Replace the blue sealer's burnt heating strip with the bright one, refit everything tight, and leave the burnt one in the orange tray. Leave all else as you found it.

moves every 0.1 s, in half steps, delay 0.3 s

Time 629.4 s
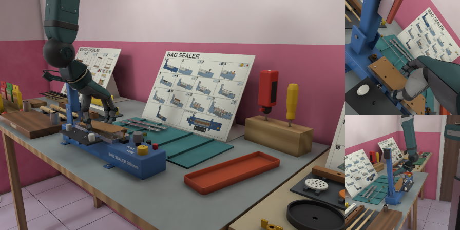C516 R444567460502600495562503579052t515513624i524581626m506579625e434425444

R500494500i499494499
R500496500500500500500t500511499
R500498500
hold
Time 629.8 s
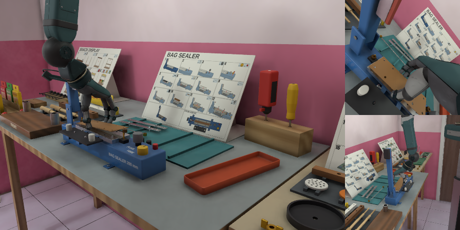C516 R444566460501600496563503578052t515513625i524580626m506579625e434425444

Rt501513498i500494499m500494499
hold
hold
R501486502
R506472504
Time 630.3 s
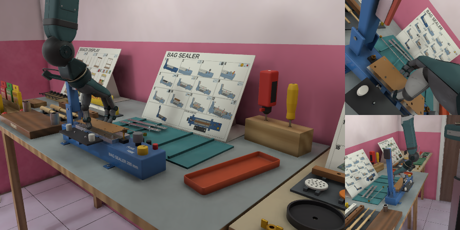C516 R444566460502600496563502578052t515513625i524580625m506579625e434424444

R522472509500502500500
R540480514500506500500
R560490518500508500500
R569496520500510500500
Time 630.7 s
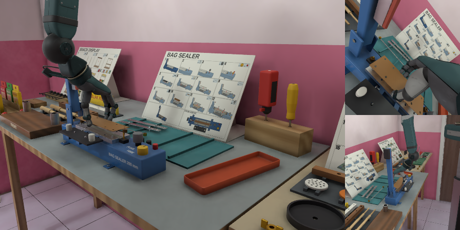C516 R445563461502600496563502578051t515513624i524580625m506579625e434422443

R576502520500510500500
R576504515500510500500
R576508511499510498500
R577512508501510497500
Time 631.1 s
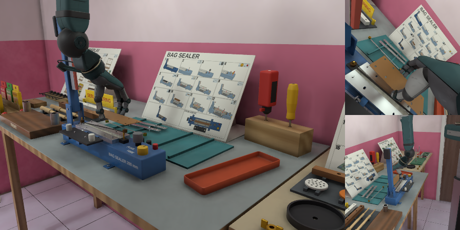C516 R457561465501600496567502574051t515513624i524580625m506579625e437419439

R576514506501510497500
R575514504501508497500t502512499
R576514502501508497500
R576514502501508497500
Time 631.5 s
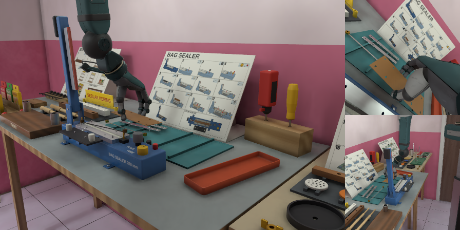C516 R471562467501600496572502570051t515513624i524580625m506579625e441422436

R576514502501508497500
R574516503501508497500
R575518504501508497500
R571522504501506497500
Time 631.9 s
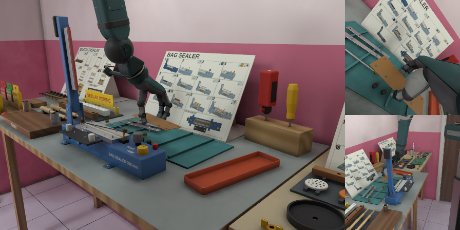C516 R486565468502600496576501565052t516513624i524580625m506579625e445428432

R559528503501506497500
R544534504
R526534503
R516530501
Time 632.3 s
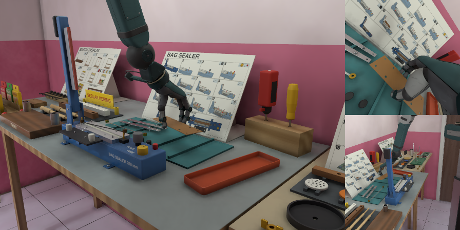C516 R501569469503600496579500561052t516513624i524580625m506579625e448437429

R507518501
hold
hold
hold
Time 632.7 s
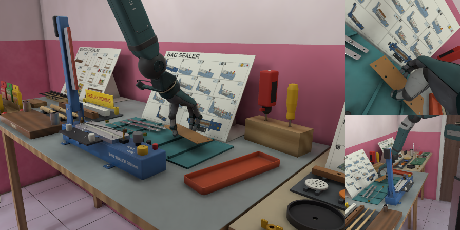C516 R508576470503600496580500560052t516513624i524580625m506579625e448448427

R500506500
R502514499
R501518497502500499500
R500518500
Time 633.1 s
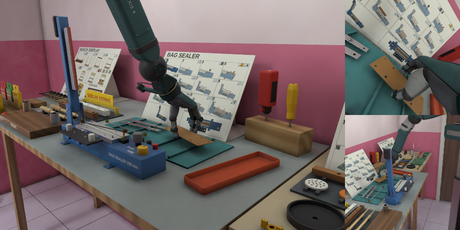C516 R508577470504600496580499560052t516513624i524580625m506579625e447450426

R500516500
R500514500500500500500
Rt500513499
hold
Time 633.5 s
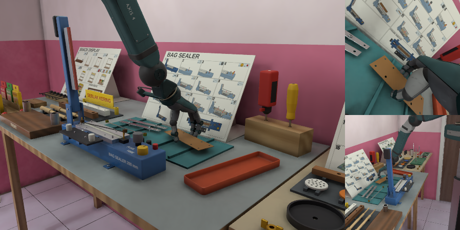C516 R508581470504600497580499560052t516513624i524580625m506579625e447454426

hold
hold
R500500500t500509499i500495500m500496499
Rt500503500i500498500m500499500
Rt500499500i500501500m500501500
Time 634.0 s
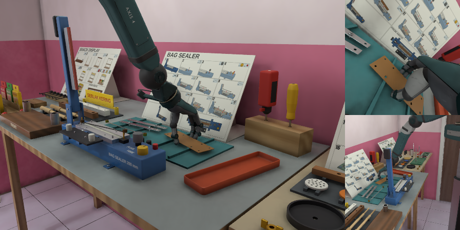C516 R508582470504600497580498560051t515513624i524580625m506579625e446455426

Rt500497500i500503500m500503500
Rt500495500i500505500m500505500
Rt500493500i500508500m500508500
Rt500495500i500505500
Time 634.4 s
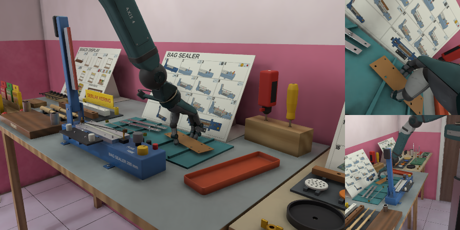C516 R508582470504600497580498560054t515511624i524581625m507580625e446455425

Rt500498500m500504500
hold
hold
R500492500
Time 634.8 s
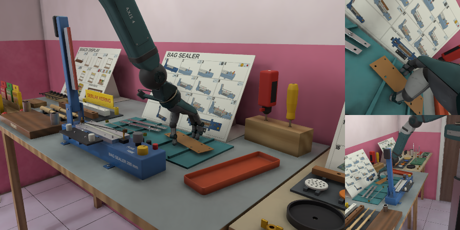C516 R508582470504600497580498560067t515505624i524588625m507588625e446455425

R499484498
R499478498
R497476499
R491466500
R485458501
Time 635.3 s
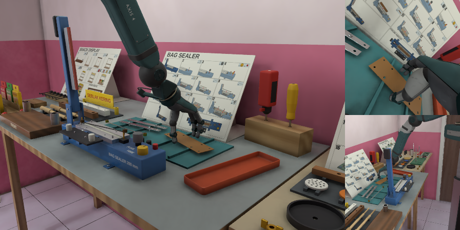C516 R508580469504600497580498560067t515506624i524588625m507588625e447452426

R487470501
hold
hold
R500500500
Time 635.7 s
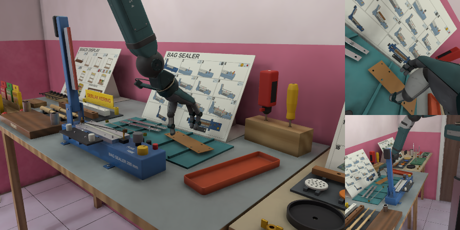C516 R506573469504600497580498560067t515506624i524588625m507588625e448445427

hold
Rt500498500i498502500m499495499
Rt500493501i496508501m498478490
Rt500487500i494513500m499463472
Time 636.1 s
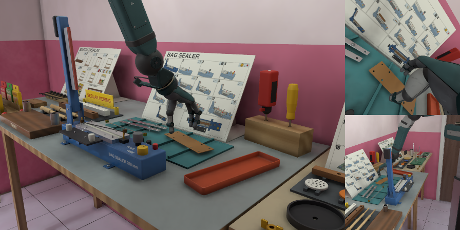C516 R506573469504600497580498560067t515506624i524588625m507588625e448443427

Rt500485499i493513499m500463459
Rt500489498i496509498m499477462
Ri496506498m500491476
Ri498502499
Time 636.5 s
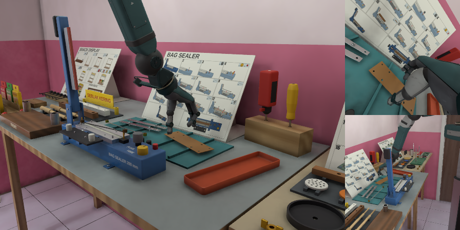C516 R506573469504600497580498560067t515496625i520598626m507559608e448443427

Rm501500495
R496498500500500500500t500510501i499495501
R478494499504502503500t500516501i499484500
R458488500506506504500t500515499i499484497
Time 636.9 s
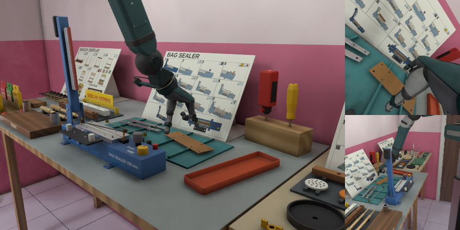C516 R506573469504600497580498560071t515488623i516605624m506544576e448443427

R443482500508508507500t500511494i500487493
R435482502508508507500t500511487i501487483
R433482503509508509500t501511484i501489486
R432484501509508509500t501510487i501490490
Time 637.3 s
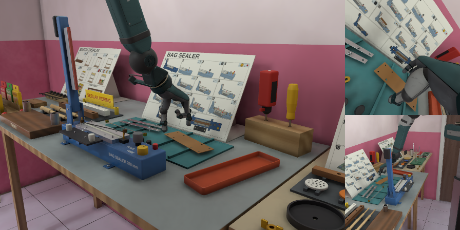C516 R500571469502600500582498558048t515504624i515589623m506544574e448440428

R435482502509508509500t501512493i501490497
R434482500509508509500t501510498i501490500
R433482503509508509500t501510499i500495500
R433484503508506507500t501505500i500498500
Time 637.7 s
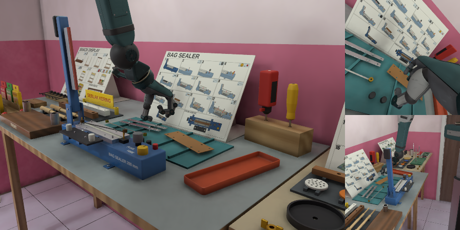C516 R487567470497600506585499553028t516517608i516575608m506544574e445432432

R433488503508504507500t499497499i500498499
R431488504505502506500t500496500i501498500
R429492505504498505500t500501500i500498500
R430496506504494505500t501503500
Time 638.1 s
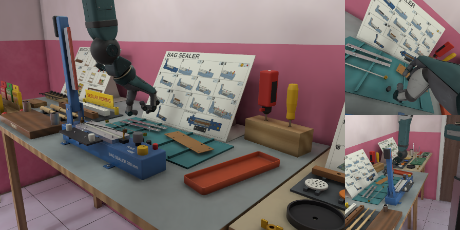C516 R473564470492599513587501549014t517527606i517568608m506544574e442426435

R429500509502492504500t501504500
R431502508501490502500t500501499i500497499
R429504509501488502500t500503499i501495498m500500497
R429506509501486502500t499500500i500499500m500499500
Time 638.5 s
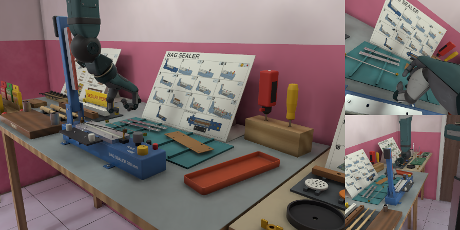C516 R457562471488598516586502551013t517527606i517566608m506544574e436423441

R429506509500486500500t500501501i500502501m500500501
R429506509500484500500t500500501
R429508514500484500500
R433512518500484500500
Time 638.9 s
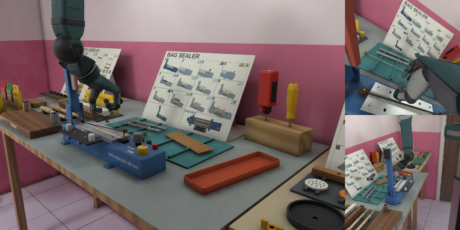C516 R445563473487598515582502558010t517528606i518563607m506543573e432423445

R441514521500486500500
R450516521500488500500
R469512514500492500500
hold
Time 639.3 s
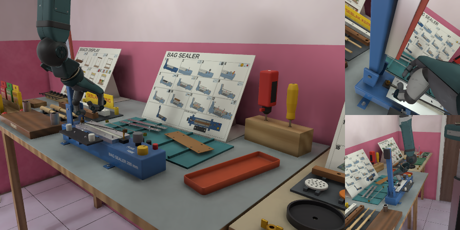C516 R432565475485598513575502566011t517529606i518566608m506544574e425425451

R496500502
hold
hold
hold
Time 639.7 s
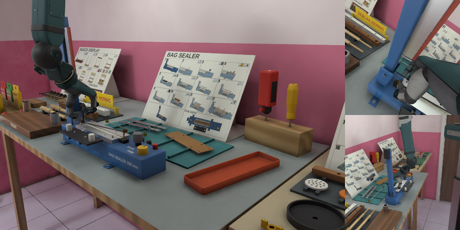C516 R427567477485598513571502570011t517529606i518566608m506544574e420427454

R501512502
R501524502
R498528501498500501500
R499522503
R500514500
